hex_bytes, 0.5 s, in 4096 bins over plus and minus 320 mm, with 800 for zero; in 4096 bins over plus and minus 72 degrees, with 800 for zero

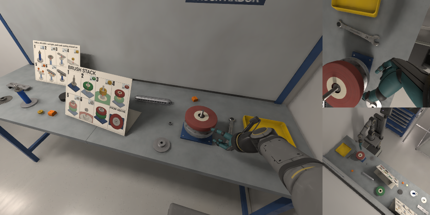R 224 494 359, -59 31 75, 31 94 -15, 38, tips 12 4 105, 13 73 105, 5 36 62. Base. Head 16 43. Camera 624, 0 68 73, 100 0 0

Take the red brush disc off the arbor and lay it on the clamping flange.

85C80580E7DB86A8A2883800800800800800800800800800800800800800800
